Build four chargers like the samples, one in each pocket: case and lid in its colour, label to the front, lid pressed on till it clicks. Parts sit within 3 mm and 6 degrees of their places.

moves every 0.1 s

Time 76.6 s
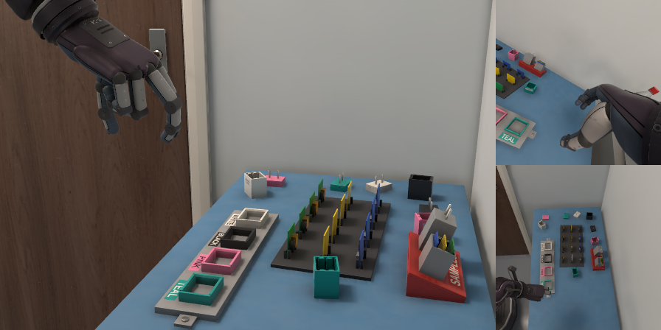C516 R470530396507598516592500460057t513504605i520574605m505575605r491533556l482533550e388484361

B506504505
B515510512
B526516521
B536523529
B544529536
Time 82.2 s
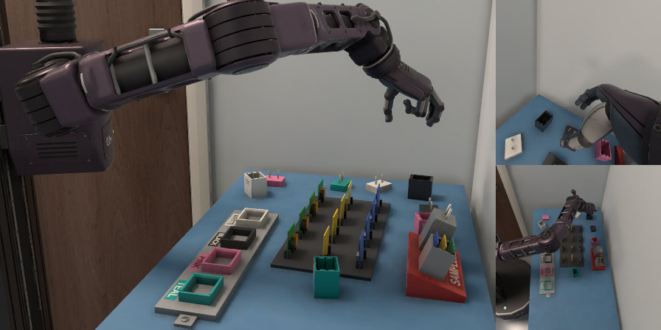C516 R573554501510593536596501473058t513504605i520574605m505575605r491533556l482533550e498513443

R528543530508508497500
R524547527507507497500
R520548524505506497500
R514542516504504497500
R507532509502503498500
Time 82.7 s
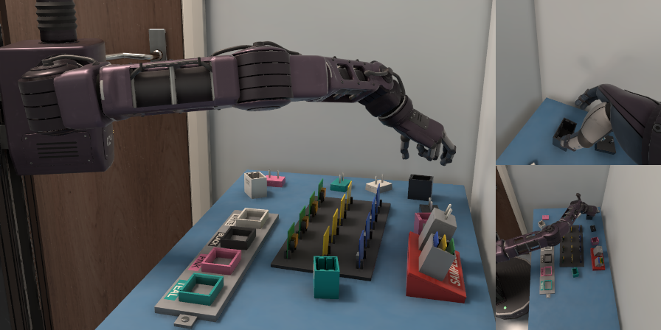C516 R585576514517588544593501463058t513504605i520574605m505575605r491533556l482533550e504529459

R502518503
hold
hold
hold
R497508502e500502501
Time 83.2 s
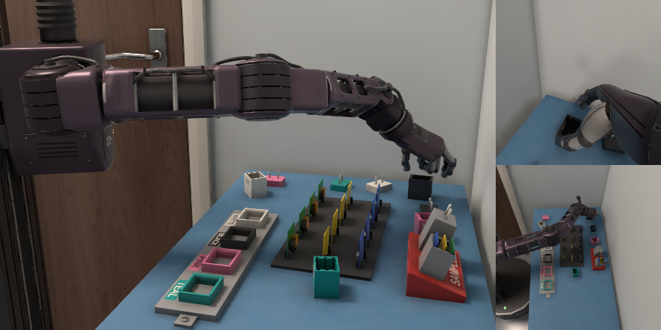C516 R586581514518588544592500461058t513504605i520574605m505575605r491533556l482533550e504532461

R496516504500499499500e500504502
R496521504
R498518502
R499512500
hold
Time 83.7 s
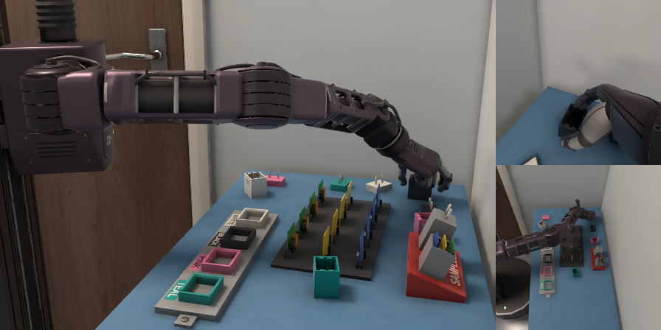C516 R585589515518588544593500462058t513504605i520574605m505575605r491533556l482533550e504536462

hold
Rt500505500i500495500m500495500
hold
Ri500495500m500495500
Rt500504500i500495500m500495500
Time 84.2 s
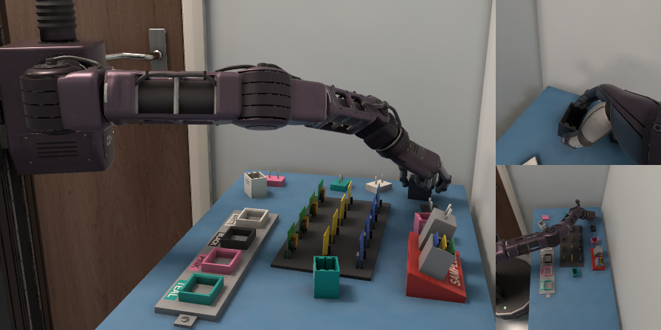C516 R585589515519588544593500462049t513508605i520570605m505571605r491533556l482533550e504536462

R499499501t500504500i500495500m500495500
Rt500504500i500495500m500495500
Rt500504500i500495500m500495500
Rt500499500i500501500m500498500
Rt500508499i500497499m500497499r500501499l500500499
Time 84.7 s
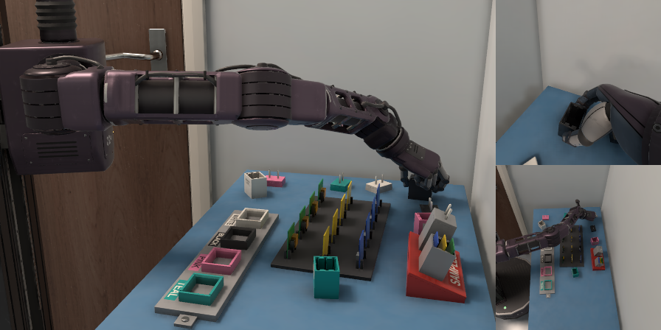C516 R585589515519588544593500462042t513510605i520565606m505565605r491533556l482533550e504536462

Rt501518497i500492499m500494498r500500498l500500498
R499498501t501524495i499489498m500490497r500500497l501500498
R499489501i499489498l501500498
R497480500500499500500t502524495i499487498m500488497r500500498l501500498
R488472494500494500500t502523495r500500498
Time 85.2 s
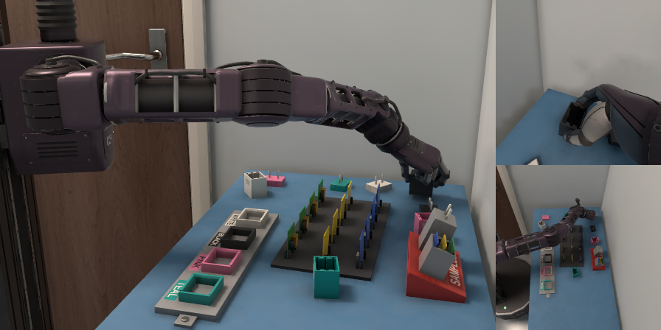C516 R585586515518588544593499462039t512513604i520564605m506564605r492533553l482533547e504534461

R478471487500488500500r500500498l500500498
R469475481500484500500
R465481479500481500500m499489497r500500498l500500498e487482449
R463487479500480501500
R463489479500480501500
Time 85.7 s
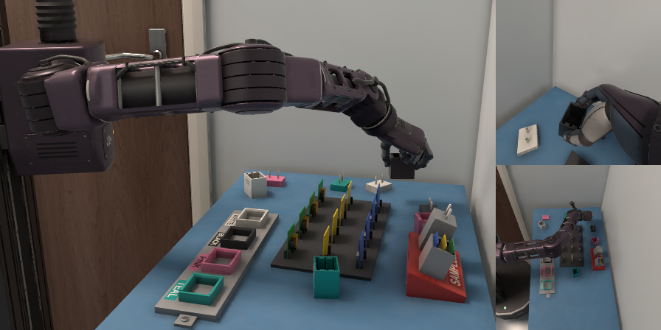C516 R571575507507588547599499487039t512512604i520563606m505564605r492533550l482533545e499525439

R462492479500480501500t503524494r500501498l500501499
R462493478500479500500
R463494479500479500500
R464494479500480501500
R463496480500479501500e478502469
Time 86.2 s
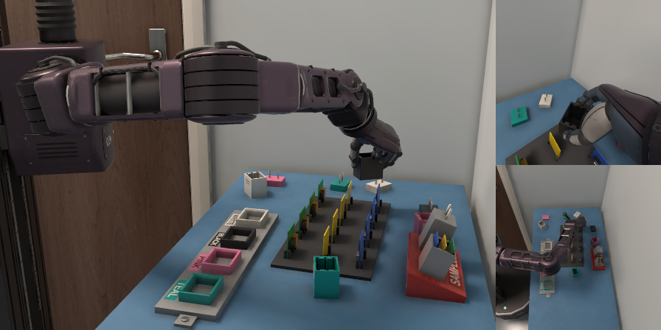C516 R553572496491588547598499521039t513513604i520564606m505564605r492534548l482534544e490525420

R462496479500479501500t502524495i498487497r500501499l500501499
R462497479501479500500
R463498479500480501500
R463499480500480501500
R463499480500480501500r499501500
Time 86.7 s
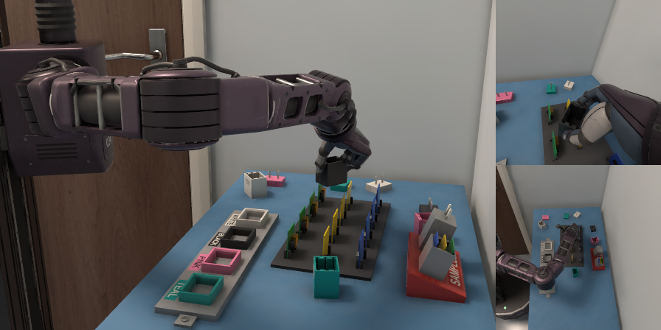C516 R534570485475588541585499552039t513512604i519563605m505564605r492535547l482535543e479528407

R463500480500479500500
R463501480500479500500
R463502480500479501500
R463503480500480501500e481503487
R463504480500480501500
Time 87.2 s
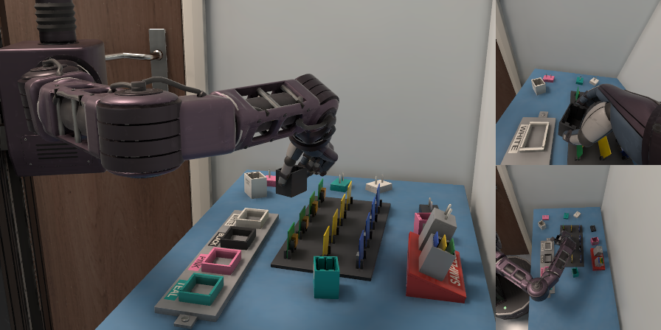C516 R516571474463588531563499578039t513512605i519563605m505564605r491536547l482535543e469532399

R463505480500480501500
R463508480500480501500
R464511481500480500500
R468517483500483500500
R476520488500487500500
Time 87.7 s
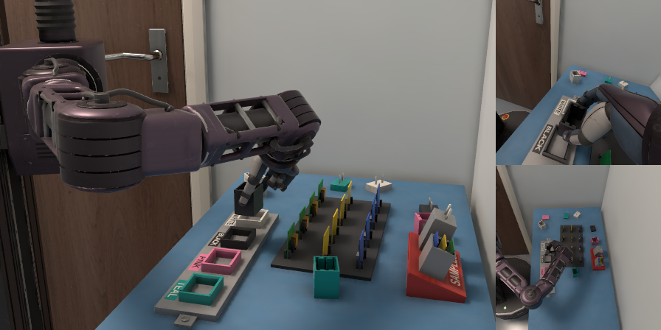C516 R498576464456588517535499594039t513512605i519563605m505564605r491536547l482535543e460535393

R487518493500492501500
R495513498
R499507500
hold
hold
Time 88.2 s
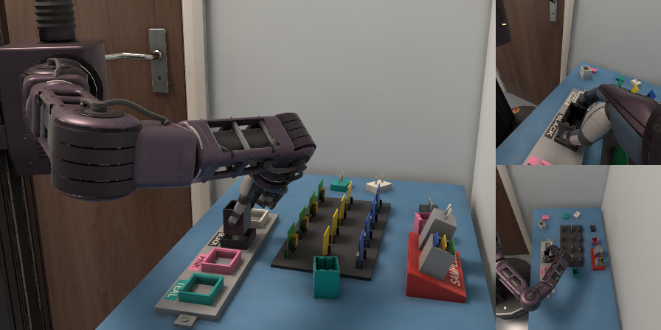C516 R495582462454587514528499596039t513512605i519563605m505564605r491536547l482535543e459536393

hold
R500502501
R501505502
R501508502
R500509501
R500510501
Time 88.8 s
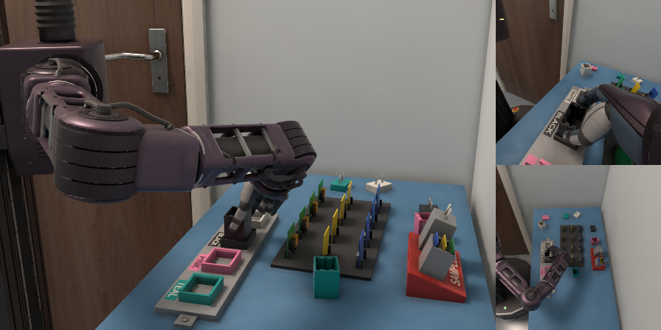C516 R495585462454587514528499596039t513512605i519563605m505564605r491536547l482535543e460537393

R500510501
R500506501
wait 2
Rt501519497i500491499m500492498
Rt500506500i500497500m500497500
Rt500499500i500501500m500501500
Rt500497500i499503500m500503500
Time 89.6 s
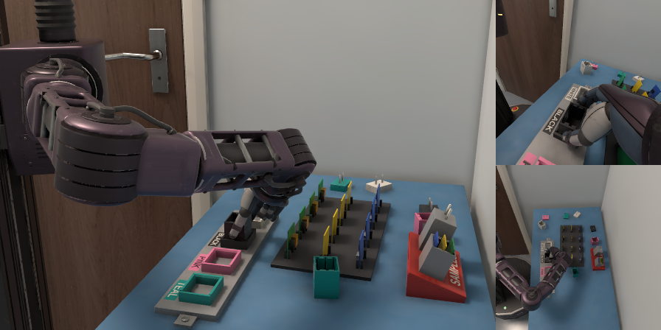C516 R495587462454587514528499596042t513510605i520565606m505565605r491536547l482535543e460538393

Rt500496500i499505500m500505500
Rt500493500i500508500m500508500r500500501l500499503
Rt500496500m500506500r500498505
Rr500499504l501498505
R499498501t500501500l500500503
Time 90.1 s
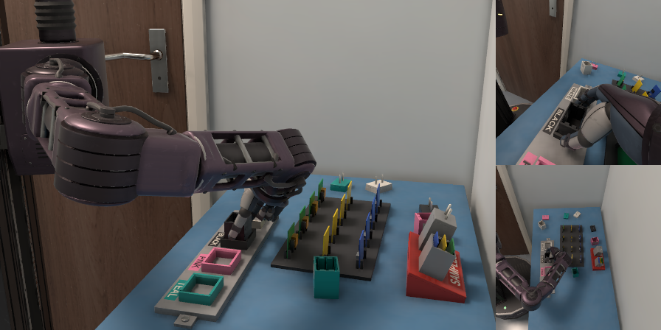C516 R495587462454587514528499596055t513505605i520573606m505572605r491534551l482534546e460538393

R499487501r500500502l500500502
R500476503500500499500t500499500i500502500m500502500l500500501
R501470516499496496500r500500502l501500501
R503473531498492493500l501500501
R504479544498488491500r500500502
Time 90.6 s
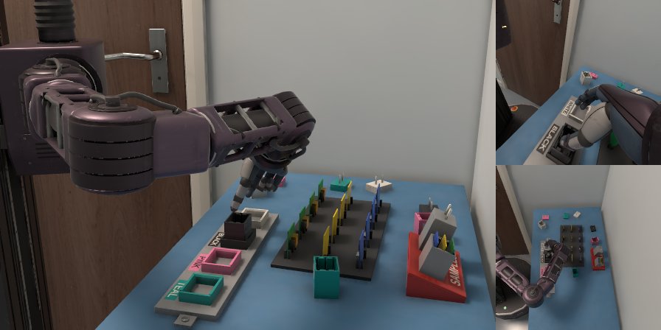C516 R496576470459591510522499598058t513504605i520575606m505574605r491534554l482534549e463535395

R505486550498486489500l500500501
R504492553498485488500e541486531
R504495554499485488500l500499501e541486535
R504498554500486488500e538489537
R504499553501486488500e535492540
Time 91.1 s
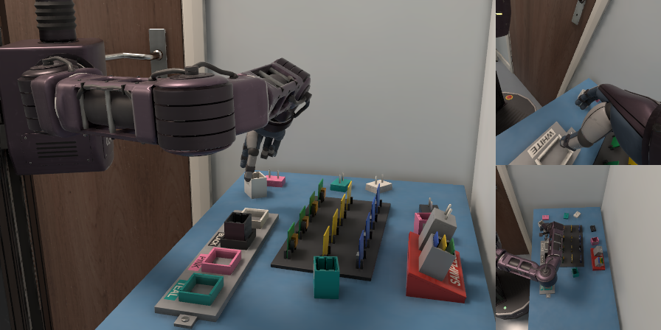C516 R499573496476597499496500600058t513504605i520575606m505574605r491534555l482533550e483530411

R504502552501485488500
R504504552501485488500
R504507552502486488500
R503511549503487488500
R502515537503490491500
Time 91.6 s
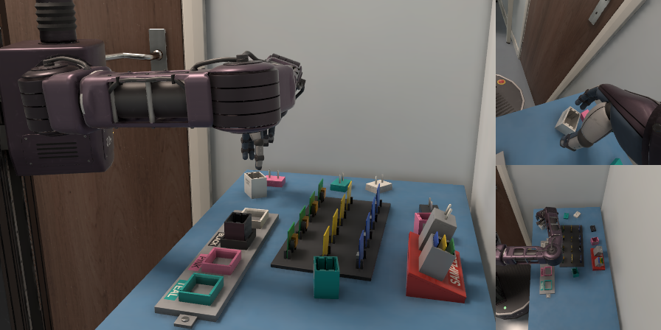C516 R502577520496600499472500596058t513504605i520575606m505574605r491534555l482533550e498529433

R501516524502493494500
R500511511e504503511
hold
hold
hold
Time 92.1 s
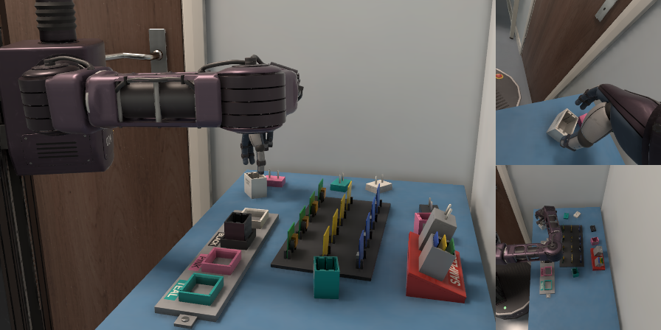C516 R502580525500600500468500595058t513504605i520575606m505574605r491534555l482533550e500531439

hold
R500509501
R500518501
R499522501
R499519500
R499511501
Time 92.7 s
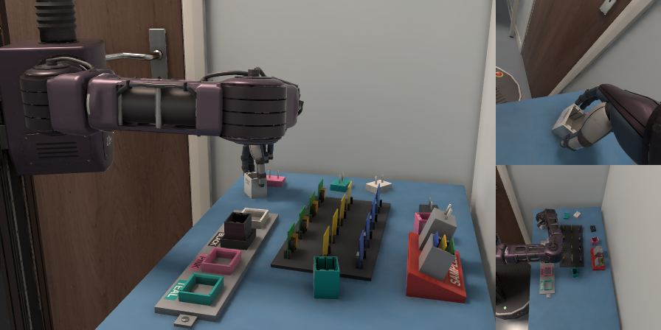C516 R502587525500600500468500595058t513504605i520575606m505574605r491534555l482533550e500536439

hold
R499500501
Rt500504500i500497500m500495500
hold
Ri500497500m500495500
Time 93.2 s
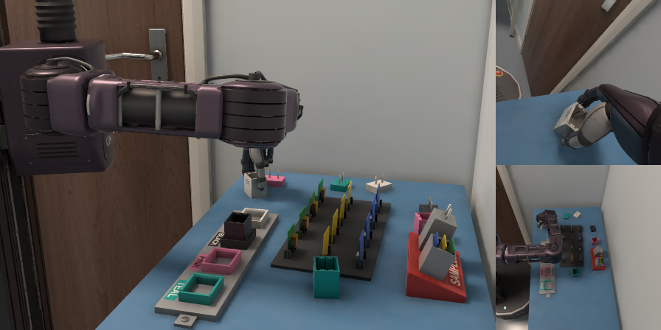C516 R502589525500600500468500595051t513507605i520572606m505570605r491534555l482533550e500536439

Rt500504500i500497500m500495500
Ri500496500m500495500
Rt499503500i500496500m500495500
Rt499504500i500496500m500495500
Rt500499500i500495500m500499500
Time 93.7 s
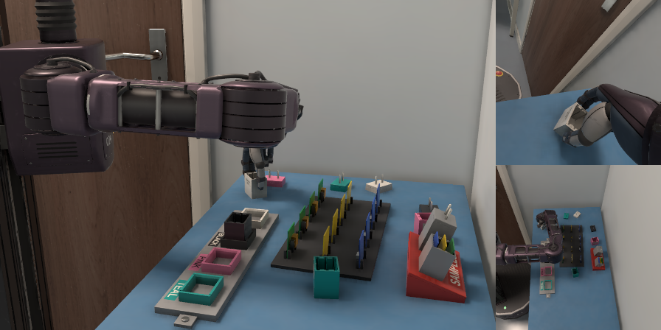C516 R502589525500600500468500595043t513510605i520567606m505564606r491534555l482533550e500536439

Ri500495500
Ri500494500
Ri500494500
Rt500509499i500496499m500496499l501500499
Rt501518498i500494499m500492498r500500498l501500498
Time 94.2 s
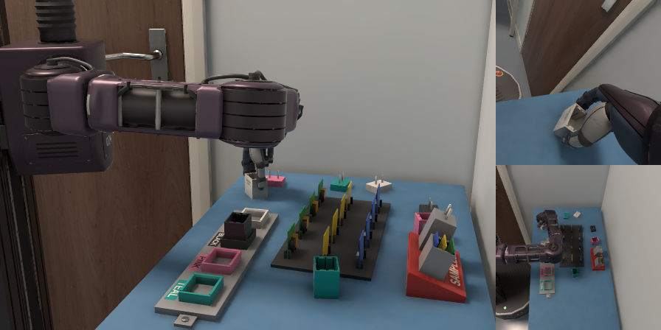C516 R502589525500600500468500595042t513508605i520562606m505564605r491534555l482533550e500536439

Rt502525495i499490497m500489497
R499498501r500500498l501500498
R499490501t502524495i499487497m499487497r500500498l501500498
R499480498500501500500i499486497r500500498
R499472487500506500500r500500498l500500498e493482481
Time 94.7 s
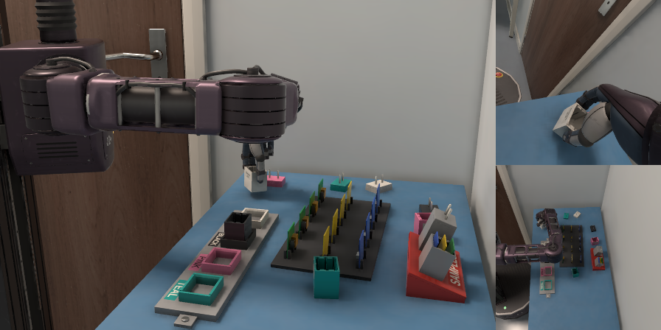C516 R502584524500600500469500595039t513511605i520562605m505562606r491534552l483533547e500534439

R498470473500512500500e486476468
R497474461500517500500i498487497m500488496r500500498l500500498
R496481455500519500500
R497489452500520500500r500501498l500501498
R497494452500520500500
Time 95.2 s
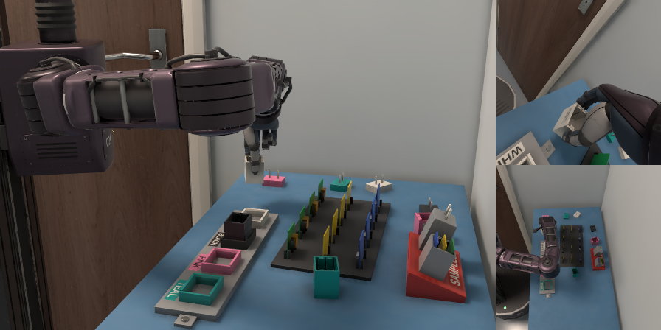C516 R502574503500600501499499600039t513511605i520562605m506562605r492534549l482533544e489526418

R497499452499521500500
R497503454499520500500r500501498l500501499
R497511461499517500500
R498518470500513500500
R499518484500507500500
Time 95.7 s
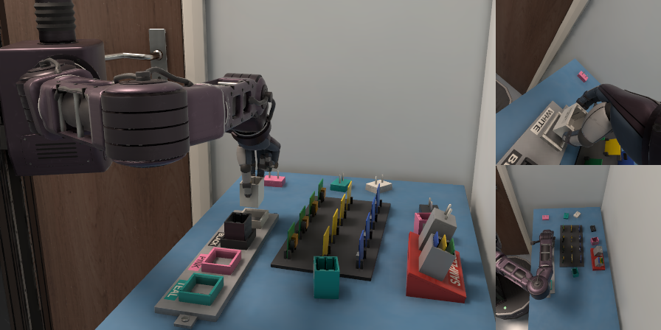C516 R501579483500600501528499596039t513511605i520562605m506562605r492535547l482534543e471530400

R500512494e494503496
R499506500499500500500e499498499
hold
hold
hold
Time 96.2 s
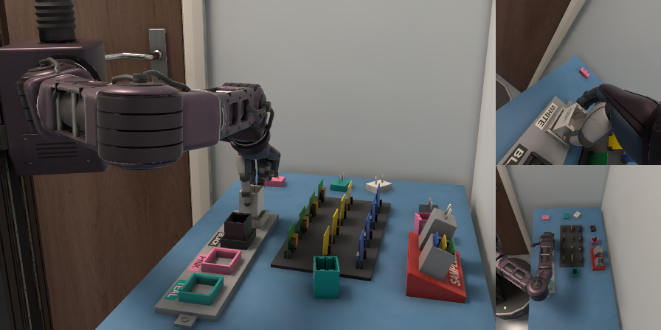C516 R500581483500600500528500596039t513511605i520562605m506562605r492535547l482534543e470530399

R500502503499501498500
R500504504499501497500
R500507503
R500509501
R500511501
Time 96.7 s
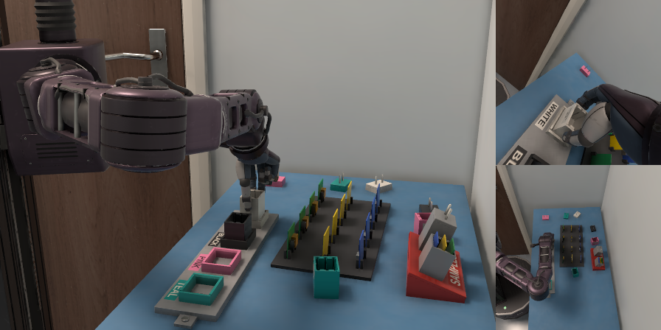C516 R501584483503600499529500596039t513511605i520562605m506562605r492535547l482534543e471531400

R499510501
R499506501
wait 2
Rt501519497i499490498m500491497r500501500
Rt500506499i500497499m500497499r500501500
Rt500499500i500501500m500501500r500499500
Rt500497500i500503500m500503500r500499500
Rt500495500i500505500m500505500
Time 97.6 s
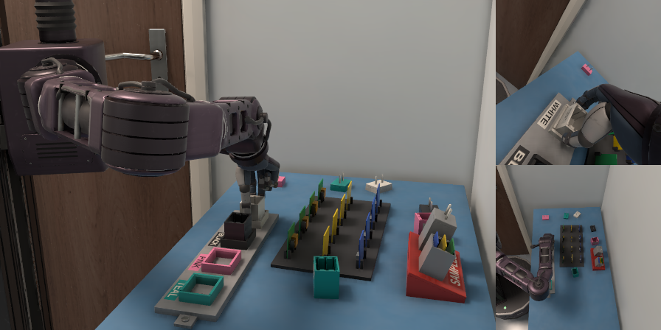C516 R501586483503600499529500596043t513508605i520564605m506564605r492535547l482534543e471532400

Rt500493500i500510500m500510500r500500503l500500502
Rt500497500i500508500m500508500r500499503l500499503
Rt500501500i500504500r500499506l501499505
R500498501m500501500l500500503
R500487501l500500503
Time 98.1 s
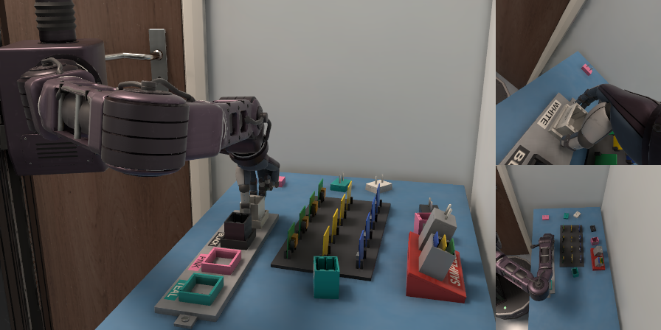C516 R501586483503600499529500596055t513505605i520573605m506573605r492534553l482534547e471532400

R502476500500500499500r500500502
R516471497499499498500r500500502
R533474493499497496500m500499500l501499501
R548480490498495495500t500507500i500497500m499497500
R555488488498495494500t500504500m500496500
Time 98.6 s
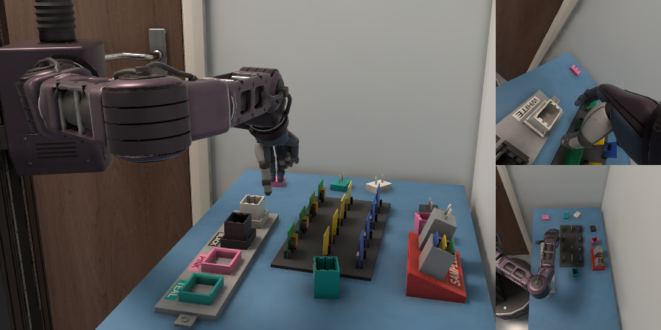C516 R512575481507600498526500597052t513507605i520572605m506572605r492534555l482533550e472529401

R559493487498495494500t500508500i500496500m500496499r500500499e517496514
R559496486499495494500t499500500i500499500m500499500r499500500
R559498486499495493500t500499500r499500500
R559501486499495493500t500497500
R559503486498494493500
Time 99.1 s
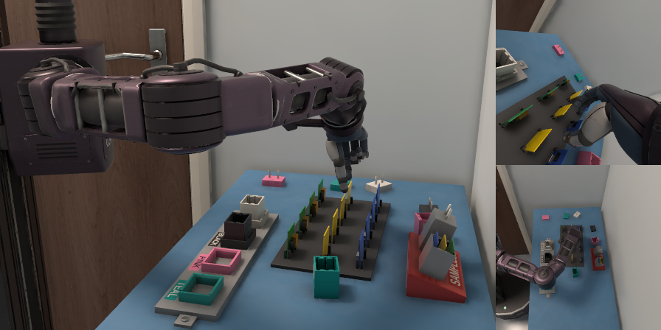C516 R542573474517598498517499599046t513510605i520569605m505569605r491534555l482533550e482529409

R560505486498494493500r501500500
R559508487498495493500e527510535
R556511487499496493500e528510540
R543515490499496494500e522511536
R528517494499497495500
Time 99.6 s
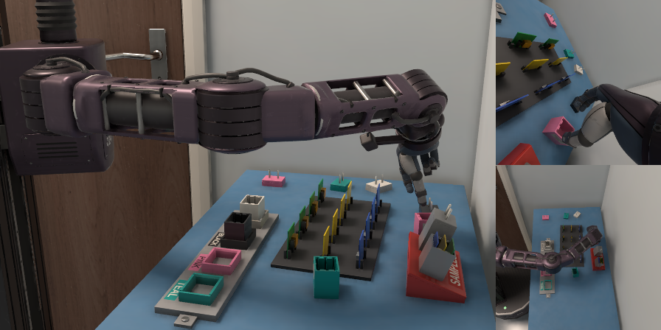C516 R568576468526596498509499600047t513510605i520569605m505569605r492534555l482533550e495534427

R514512497
hold
hold
hold
R499508501
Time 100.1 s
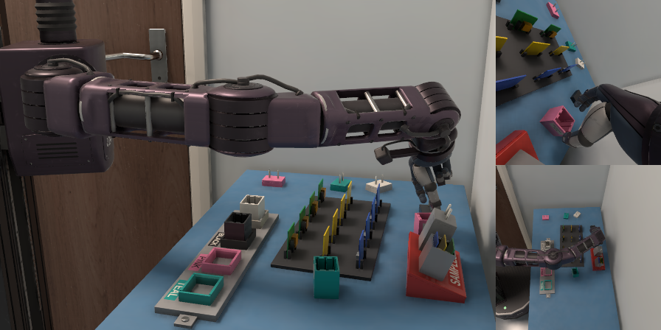C516 R573580466529596498507500600047t513510605i520569605m505569605r492534555l482533550e497536431

R499517501
R499522501
R499518500
R498511500
R499504501
